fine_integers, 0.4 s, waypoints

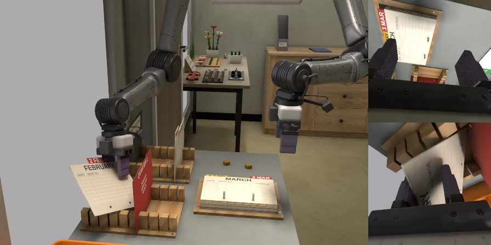R 460 -390 99, 25 8 -97, 38 91 18, 37. L 472 69 216, 0 0 -100, 100 -3 0, 94. Camera 1449 -102 593, -94 -9 -32, -10 100 0
46044,-38951,9898,6001,28466,1962,3697,47162,6862,21611,-22490,-21907,57,9400

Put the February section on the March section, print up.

46175,-38155,10988,6003,28466,1962,3104,47171,6868,21618,-22492,-21907,53,9400
